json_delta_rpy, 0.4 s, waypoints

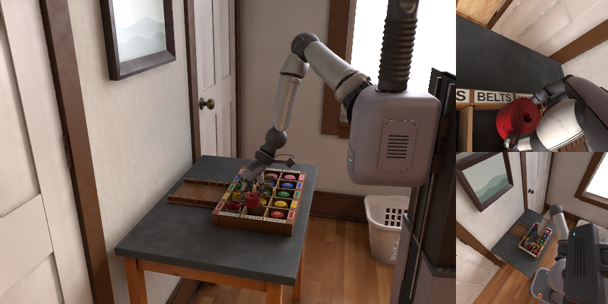R 381 -205 97, 1 0 -100, 80 60 1, 33, tips 13 8 105, 13 69 105, 6 38 53, -8 36 47. Base. Camera 281 902 679, 14 -92 -36, -99 -15 -2

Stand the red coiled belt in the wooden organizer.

{"arm": {"position": {"x": -12.4, "y": -4.5, "z": -5.4}, "rotation": {"roll": -0.1, "pitch": 0.4, "yaw": -0.3}, "grip": 0.23, "thumb": {"thumb_x": 1.0, "thumb_y": 18.4, "thumb_z": -2.1}, "index": {"index_x": 1.5, "index_y": -17.2, "index_z": -2.7}, "middle": {"middle_x": 0.0, "middle_y": 0.0, "middle_z": -0.1}, "ring": {"ring_x": 0.0, "ring_y": -0.9, "ring_z": 0.8}}}
